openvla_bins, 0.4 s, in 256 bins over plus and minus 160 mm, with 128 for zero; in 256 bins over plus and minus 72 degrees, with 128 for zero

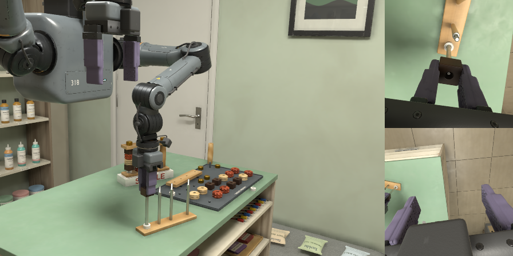R -141 -94 669, -4 98 20, -43 17 -89, 94. L -139 187 1144, -4 98 20, 66 17 -73, 30. Base. Camera 563, 4 -98 -20

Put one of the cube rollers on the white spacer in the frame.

128 128 128 128 128 128 255 127 167 136 128 128 128 2 128 128 128
